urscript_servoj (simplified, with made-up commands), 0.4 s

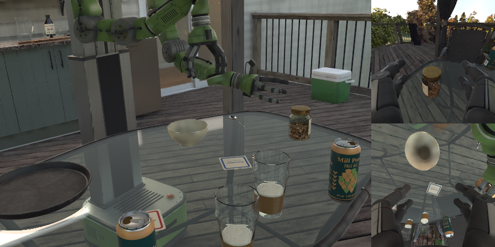R joints -11 5 70 44 116 147 65, 576 -120 272, 13 -6 -99, 42 91 0, 90, tips 18 -53 147, 18 53 147, -18 53 147, -18 -53 147. L joints -19 12 15 57 91 36 -15, 744 101 173, 96 21 -18, 21 -98 0, 112, tips 18 64 147, 18 -64 147, -18 -64 147, -18 64 147. Torso joints 716. Camera 1283 -1107 518, -60 73 -33, 78 62 -5
right: servoj([-0.1990, 0.0830, 1.2249, 0.7691, 2.0161, 2.5642, 1.1283])
right: rq_move(73)
right: set_thumb([0.018, -0.053, 0.147])
right: set_index([0.018, 0.053, 0.147])
right: set_middle([-0.018, 0.053, 0.147])
right: set_ring([-0.018, -0.053, 0.147])
left: servoj([-0.3388, 0.2129, 0.2697, 0.9896, 1.5905, 0.6370, -0.2687])
left: rq_move(29)
left: set_thumb([0.018, 0.064, 0.147])
left: set_index([0.018, -0.064, 0.147])
left: set_middle([-0.018, -0.064, 0.147])
left: set_ring([-0.018, 0.064, 0.147])
set_torso([0.716])

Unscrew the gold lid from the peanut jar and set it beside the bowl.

right: servoj([-0.1994, 0.0816, 1.2195, 0.7780, 2.0134, 2.5674, 1.1258])
right: rq_move(72)
left: servoj([-0.3394, 0.2151, 0.2623, 0.9977, 1.5913, 0.6381, -0.2712])
left: rq_move(28)
set_torso([0.669])
